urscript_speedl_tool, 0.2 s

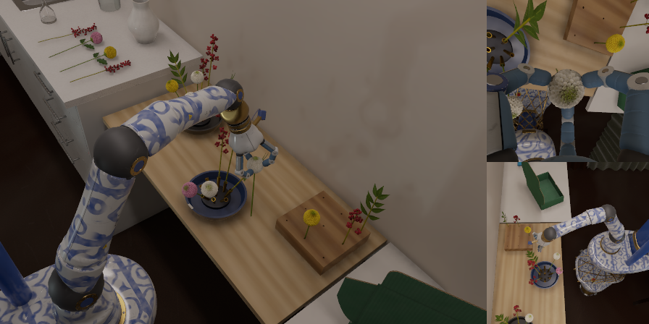R 87 830 791, 35 94 -3, 42 -19 -89, 40, tips 0 -31 133, 23 13 132, -23 13 132. Base. Camera 1911, 4 72 70, 100 -6 0

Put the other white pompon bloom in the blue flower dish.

speedl(in_tool([-0.084, -0.230, -0.054, 0.41, 0.19, -0.01]), a=5)
rq_move(209)
set_thumb([0.000, 0.000, 0.000])
set_index([0.000, 0.000, 0.000])
set_middle([0.000, 0.000, 0.000])
set_base([0.000, 0.000, 0.00])
